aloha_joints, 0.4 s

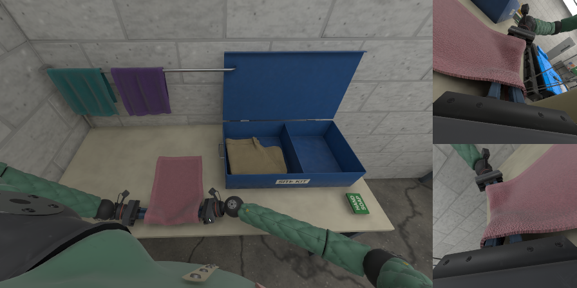R joints 34 22 -90 98 -71 29 -55, 375 251 30, -35 88 -31, 88 20 -43, 16. L joints 25 81 -99 108 25 41 -149, 318 398 29, 35 -88 -31, -77 -46 43, 16. Torso joints 924. Base. Head 20 49. Camera 132 34 860, 62 22 -76, 34 -94 0
[0.444, 1.415, -1.735, 1.888, 0.431, 0.722, -2.598, 0.14, 0.592, 0.388, -1.571, 1.716, -1.243, 0.510, -0.961, 0.14, 0.924, 0.000, 0.000, 0.000, 0.351, 0.851]

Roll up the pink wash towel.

[0.429, 1.454, -1.737, 1.867, 0.404, 0.781, -2.580, 0.14, 0.591, 0.443, -1.543, 1.747, -1.215, 0.543, -0.989, 0.14, 0.924, 0.000, 0.000, 0.000, 0.350, 0.851]
